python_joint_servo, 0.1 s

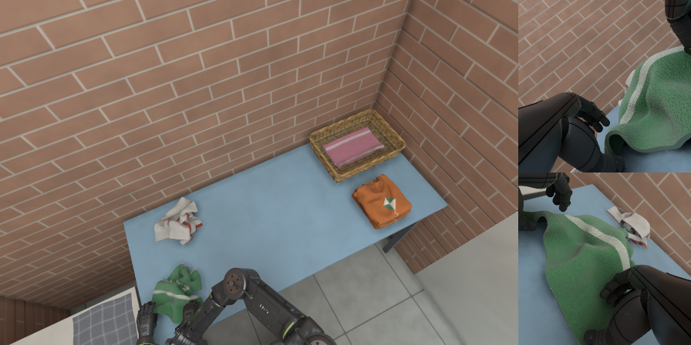R joints 75 -3 -120 82 44 -81 129, 471 56 21, 0 0 -100, 91 -41 0, 44, tips 12 11 104, 18 67 105, 3 67 105, -11 68 102, -23 69 91. L joints 16 35 -39 82 -29 3 66, 583 168 32, 57 -31 -77, -68 36 -64, 42, tips 12 -12 105, 17 -66 106, 3 -67 105, -11 -67 103, -24 -69 92. Torso joints 779. Base. Camera 135 -144 1328, 45 -28 -85, -62 -78 -7
right.servo_j([1.306, -0.057, -2.090, 1.436, 0.769, -1.411, 2.246])
right.gripper.move(0.044)
right.move_thumb(0.012, 0.011, 0.104)
right.move_index(0.018, 0.067, 0.105)
right.move_middle(0.003, 0.067, 0.105)
right.move_ring(-0.011, 0.068, 0.102)
right.move_little(-0.023, 0.069, 0.091)
left.servo_j([0.281, 0.609, -0.672, 1.424, -0.498, 0.046, 1.158])
left.gripper.move(0.042)
left.move_thumb(0.012, -0.012, 0.105)
left.move_index(0.017, -0.066, 0.106)
left.move_middle(0.003, -0.067, 0.105)
left.move_ring(-0.011, -0.067, 0.103)
left.move_little(-0.024, -0.069, 0.092)
torso.move(0.779)
base.move(0.000, 0.000, 0.000)

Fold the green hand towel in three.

right.servo_j([1.303, -0.058, -2.091, 1.433, 0.766, -1.408, 2.246])
right.move_thumb(0.013, 0.011, 0.104)
right.move_index(0.018, 0.067, 0.106)
left.servo_j([0.294, 0.606, -0.680, 1.414, -0.495, 0.045, 1.160])
left.move_thumb(0.012, -0.013, 0.105)
left.move_middle(0.003, -0.066, 0.105)
left.move_little(-0.023, -0.068, 0.092)
